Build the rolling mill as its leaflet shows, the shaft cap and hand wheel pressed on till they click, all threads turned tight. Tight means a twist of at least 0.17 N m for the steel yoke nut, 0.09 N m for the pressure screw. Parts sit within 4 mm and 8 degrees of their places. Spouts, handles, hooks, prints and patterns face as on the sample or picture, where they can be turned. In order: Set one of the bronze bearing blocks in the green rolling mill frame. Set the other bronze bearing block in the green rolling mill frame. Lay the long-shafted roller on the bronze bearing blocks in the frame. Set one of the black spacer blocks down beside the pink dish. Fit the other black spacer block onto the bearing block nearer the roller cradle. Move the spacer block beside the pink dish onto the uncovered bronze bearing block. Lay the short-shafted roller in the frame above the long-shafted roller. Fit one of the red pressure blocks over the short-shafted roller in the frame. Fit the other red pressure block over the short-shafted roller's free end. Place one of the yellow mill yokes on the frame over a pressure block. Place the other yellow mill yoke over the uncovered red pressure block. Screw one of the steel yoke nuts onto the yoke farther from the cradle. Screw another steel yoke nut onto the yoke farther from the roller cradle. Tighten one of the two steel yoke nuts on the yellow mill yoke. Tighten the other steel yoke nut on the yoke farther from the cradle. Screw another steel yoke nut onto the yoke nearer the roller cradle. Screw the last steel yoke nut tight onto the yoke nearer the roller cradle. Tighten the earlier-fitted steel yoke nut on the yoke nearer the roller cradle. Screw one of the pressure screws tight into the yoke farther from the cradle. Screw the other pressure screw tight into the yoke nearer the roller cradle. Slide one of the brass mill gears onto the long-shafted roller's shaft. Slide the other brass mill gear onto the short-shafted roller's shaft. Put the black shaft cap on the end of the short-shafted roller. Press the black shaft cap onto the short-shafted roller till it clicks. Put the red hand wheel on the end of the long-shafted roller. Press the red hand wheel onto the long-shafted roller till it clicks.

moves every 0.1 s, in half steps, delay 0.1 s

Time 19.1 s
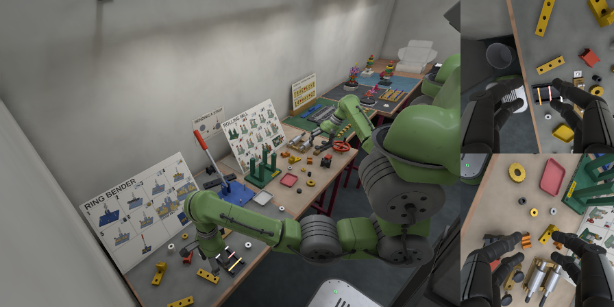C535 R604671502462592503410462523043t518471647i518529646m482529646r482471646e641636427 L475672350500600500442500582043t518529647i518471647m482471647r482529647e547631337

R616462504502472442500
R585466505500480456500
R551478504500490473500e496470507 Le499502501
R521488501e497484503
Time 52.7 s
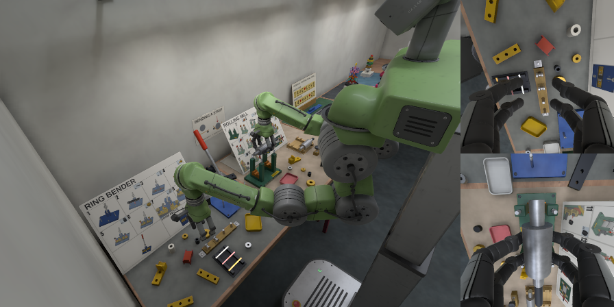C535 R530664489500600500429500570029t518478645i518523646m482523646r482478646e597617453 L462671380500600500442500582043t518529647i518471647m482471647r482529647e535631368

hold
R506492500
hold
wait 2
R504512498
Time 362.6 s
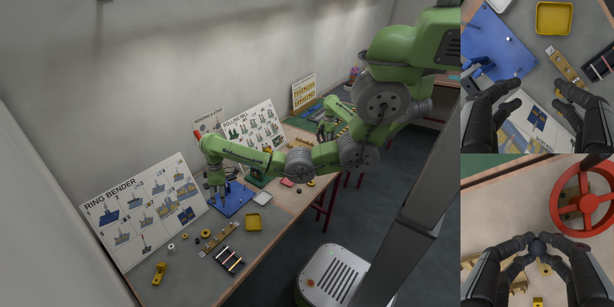C535 R628695544500600500550500413005t519489646i518510645m482510645r482490645e655638472 L476670420500600501501500400049t519533647i518468646m482468646r482532646e550620400

R501490499i500490496r500510496
R501472499t499506498i500490496
R497454497500498500500m500492497
R486442492500492500500r500510496
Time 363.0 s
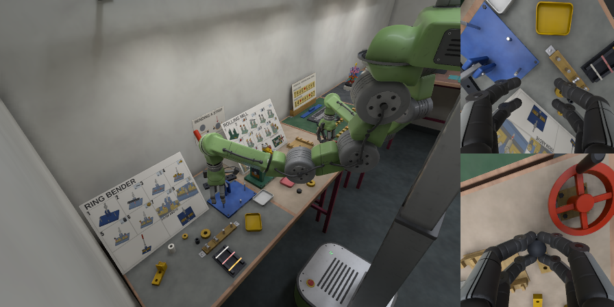C535 R628691544500600500550500413000t519492645i518508645m482508644r482492645e655638472 L476670421500600500501500400049t519533647i518468646m482468646r482532646e550620400

R470440483499486501500
R448444471499476501500
R432450464500470500500
R425458460499466499500
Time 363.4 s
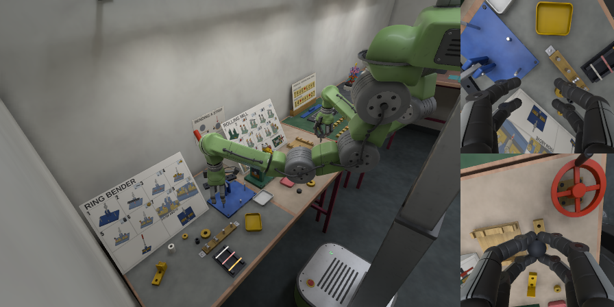C535 R619679540500600500561500421000t519492645i518508645m482507644r482492645e654635472 L476670420500600500501500400049t519533647i518468646m482468646r482532646e550620400

R423462459497466500500
R423464459499466501500
R423466459499466501500
R423468459499466501500e472472507 Le499502501
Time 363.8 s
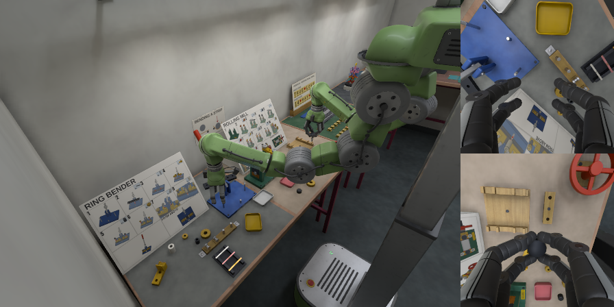C535 R602671531501600500579500438000t519492645i518508645m482507644r482492645e649631473 L476670420500600500501500400049t519533647i518468646m482468646r482532646e550620401

R423468459499466501500
R423470456499466501500
R425470457499466501500
R423470459499466501500
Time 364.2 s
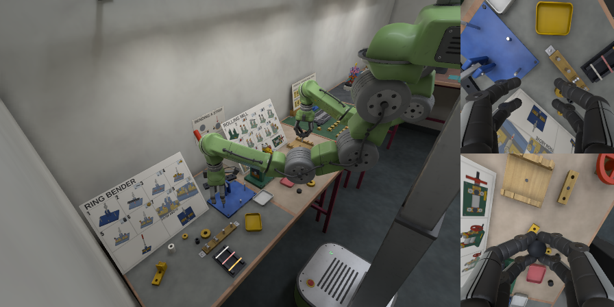C535 R586665522501600500592499460000t519492645i518508645m482507644r482492645e643626475 L476670420500600500502500400049t519533647i518468646m482468646r482532646e550620400

R423472459499466501500
R423472459501464501500
R423474459500464503500
R425476457499466501500
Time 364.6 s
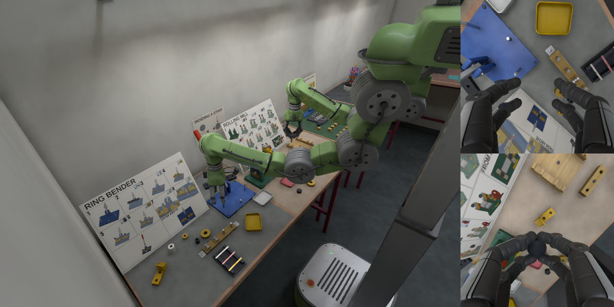C535 R569659513501600500599499485000t519492645i518508645m482507644r482492645e633622476 L476670420500600500501500400049t519533647i518468646m482468646r482532646e550620400

R423476459499466501500
R423478459499466501500
R426482459500466503500
R428486460500466503500
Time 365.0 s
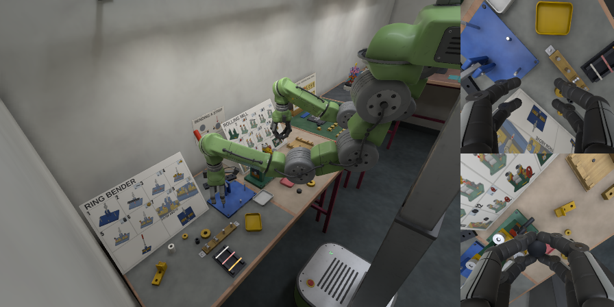C535 R552655505501600500599499511000t519492645i518508645m482507644r482492645e621617477 L476670420500600500501500400049t519533647i518468646m482468646r482532646e550620400

R436494466499470501500
R455506475500480500500
R475512485501488501500
hold
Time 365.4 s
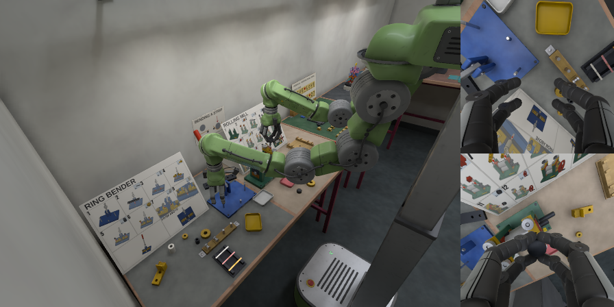C535 R539655498502600500596499529000t519492645i518508645m482507644r482492645e610614476 L476671420500600501501501400049t519533647i518468646m482468646r482532646e550620400

R503500500
hold
R506498500499500501500
hold
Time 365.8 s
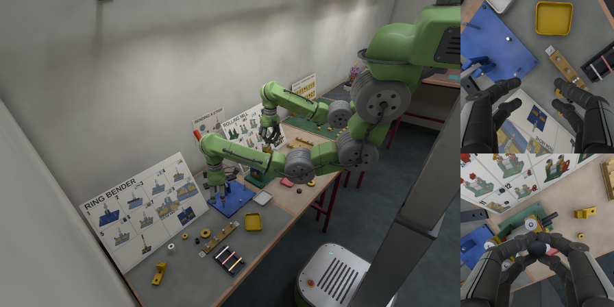C535 R538656498500600500595500530000t519492645i518508645m482507644r482492645e609614475 L476670420500600501501501400049t519533647i518468646m482468646r482532646e550620400

hold
hold
R503498500
R504498501
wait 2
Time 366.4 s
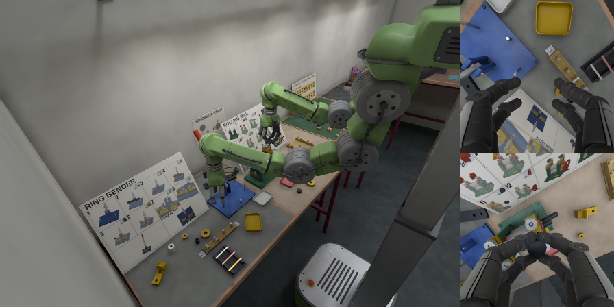C535 R538656498500600500595500531000t519492645i518508645m482507644r482492645e609615476 L476671420500600501502501400049t519533647i518468646m482468646r482532646e550620400

hold
R504500498500494500500
R504502498500486500500
R506504500501478501500
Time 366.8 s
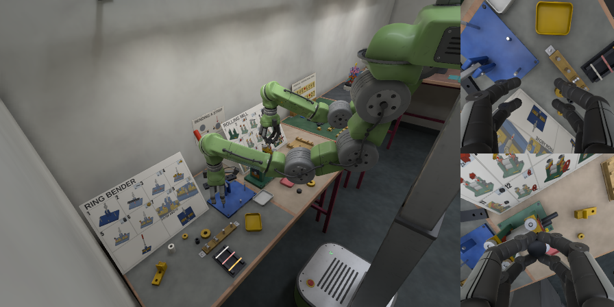C535 R539656498500600500595500532000t519492645i518508645m482507644r482492645e610615476 L476670420500600501501501400049t519533647i518468646m482468646r482532646e550620400

R506508500501472501500
R506512497500468500500
R504510498500468500500
R503508500500476500500e496514502 Le497498500
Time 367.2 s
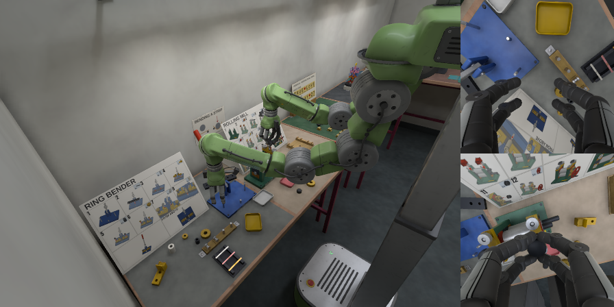C535 R539658498500600500587500550000t519492645i518508645m482507644r482492645e610617475 L476670420500600501501501400049t519533647i518468646m482468646r482532646e550620400

R503506500500484500500
R503502500500492500500
hold
hold
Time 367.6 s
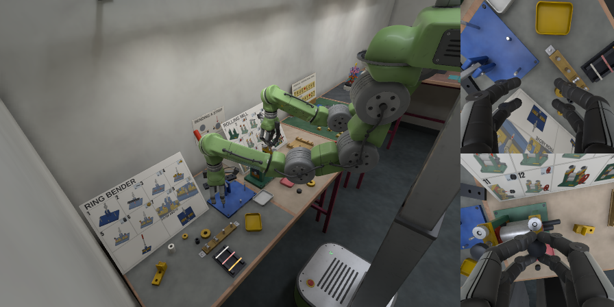C535 R539660498500600500579500561000t519492645i518508645m482507644r482492645e610619475 L476670420500600501501501400049t519533647i518468646m482468646r482532646e550620400

hold
R503508500
R503514500499506501500
R503510500499536501500
R504502501500570500500
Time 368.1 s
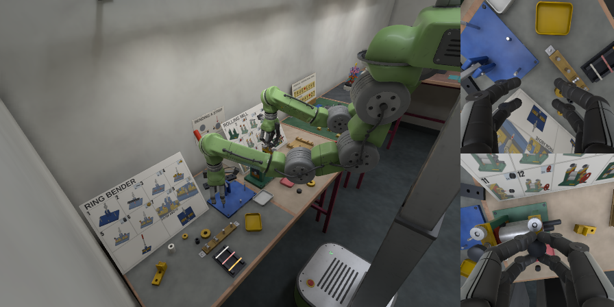C535 R539662497500600500580500560000t519492645i518508645m482508644r482492645e610620475 L476670420500600501501501400049t519533647i518468646m482468646r482532646e550620400

R503500500500594500500
R503500500500606500500
R503498500500610500500
R503500500500610500500
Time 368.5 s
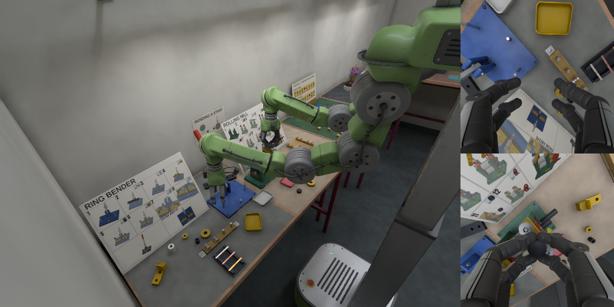C535 R539662498500600500600500501000t519492645i518508645m482508645r482492645e611619475 L476670420500600501501501400049t519533647i518468646m482468646r482532646e550620400

R503500500500610500500
R503498500500610500500
R504498501500610500500
R504498501500610500500
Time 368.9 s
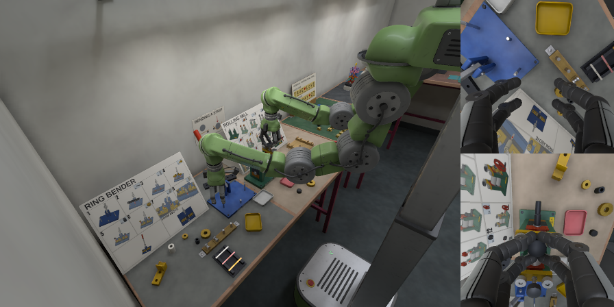C535 R539662498500600500570500428000t519492645i518508645m482508645r482492645e611616475 L476670420500600501501501400049t519533647i518468646m482468646r482532646e550620400

R504498501500610500500
R504498501500610500500
R504498501500612500500
R504498501500612500500
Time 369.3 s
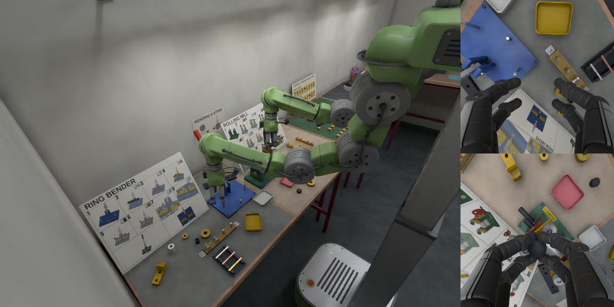C535 R539662498500600500496500400000t519492645i518508645m482508645r482492645e612613475 L476671420500600501502501400049t519533647i518468646m482468646r482532646e550620400

R504498501500610500500
R506498500500610500500t499506498i500490496m500491496r500510496
R506498500499610501500
R506498500499610501500
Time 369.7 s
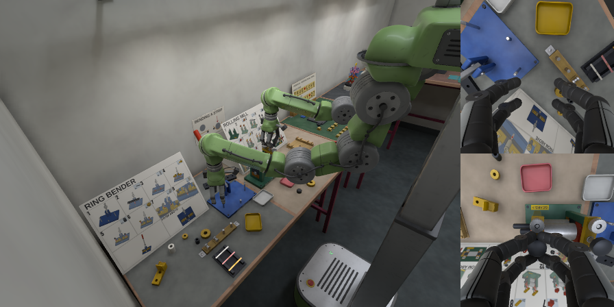C535 R539662498500600500424500435000t519492645i518508645m482508645r482493645e613609475 L476671420500600501502501400049t519533647i518468646m482468646r482532646e550620400

R506498500500612500500
R506498500500612500500t499505498i500490496m500492497r500508497
R506498500500610500500t499504499i500492497m500494498r500507498
R504498498500610500500t499503499i500493497r500506498
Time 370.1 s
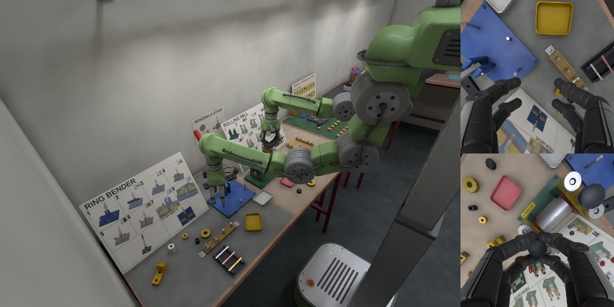C535 R539662498500600500401500510000t519493645i518508645m482508645r482493645e613605474 L476671420500600501501501400049t519533647i518468646m482468646r482532646e550620400

R504498498500610500500t499502499i500494498m500495499r500505499
R504500498499610501500t499501499i500496499m500497499r500503499
R504500498499610501500i500497499m500498499r500502499
R504500498499612501500t499500500m500499500r500501500
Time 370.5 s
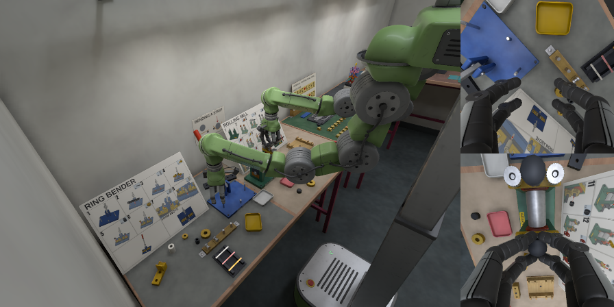C535 R539662498500600500439500579001t519492646i518509646m482509646r482493646e613601474 L476671420500600501501501400049t519533647i518468646m482468646r482532646e550620400

R504500498500612500500i500498499
R504500498500610500500t499500500i500498500m500499500r500499500
R503500500500610500500t499500500i500499500
R503500500499610501500t499499500m500500501
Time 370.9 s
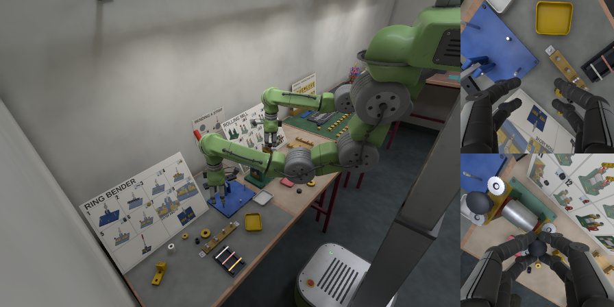C535 R539662498500600500516500599002t519492646i518509646m482509646r482492646e613596474 L476671420500600501501501400049t519533647i518468646m482468646r482532646e550620400

R504500498499602501500
R503500500500588500500
R503500500500554500500
Rt500501500m500499499r500501500
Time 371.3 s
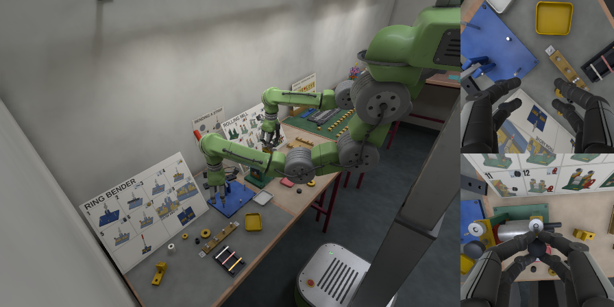C535 R539662498500600500578500562003t519491646i518509646m482509647r482491646e613592474 L476670420500600501501501400049t519533647i518468646m482468646r482532646e550620400

Ri500498499r500502500
hold
hold
Rt499498500i500501500m500501500r500499500
Rt499494500i500505500m500505500r500494500
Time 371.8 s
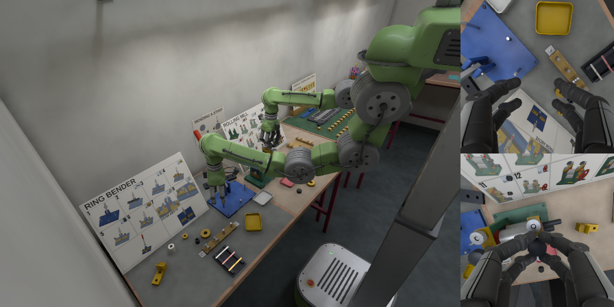C535 R539662498499600500583500556002t519491646i518509646m482510646r482491646e613592474 L476670420500600501501501400049t519533647i518468646m482468646r482532646e550620400

Rt499491500i500509500m500508500r500491500
Rt500492500m500508500r500491500
Ri500507501
R504498498500494500500i500503501
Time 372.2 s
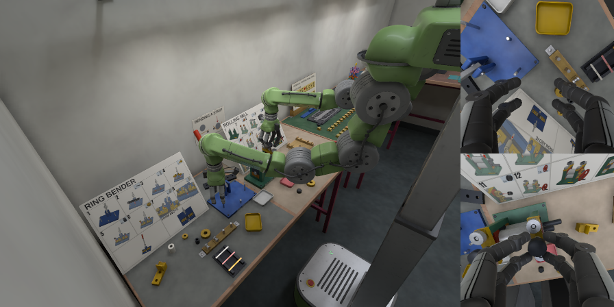C535 R539662498500600500583500556019t519482646i518517646m482517646r482483646e613592474 L476671420500600501501501400049t519533647i518468646m482468646r482532646e550620400

R503496500500464500500t500500501i500501500
R504496501500430500500i500499500
R504496501500406500500t500501500
R503498500500394500500
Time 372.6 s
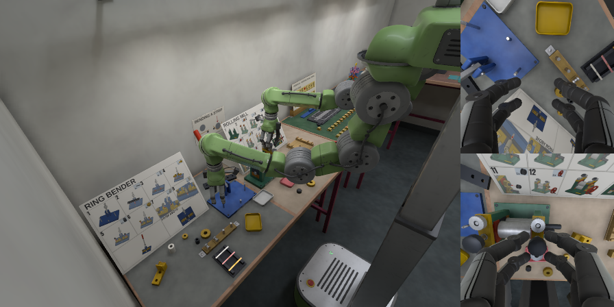C535 R539662498500600500559500581022t519481647i518519647m482519646r482481646e613593474 L476670420500600501501501400049t519533647i518468646m482468646r482532646e550620400

R503498500500390500500
R503498500500390500500
R506500500500390500500
R503498500501390501500
